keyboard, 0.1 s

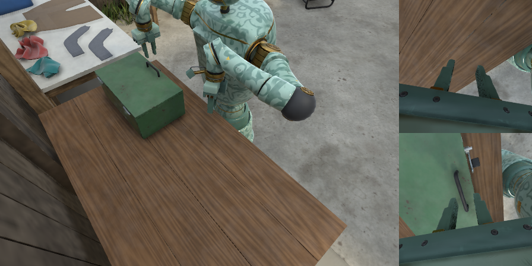R -239 608 905, 0 100 0, 79 0 62, 30. L 35 623 581, -5 98 -17, 30 17 94, 40. Base. Camera 863, -2 81 59, 100 2 0

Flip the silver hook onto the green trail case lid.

B -4 0 0.0
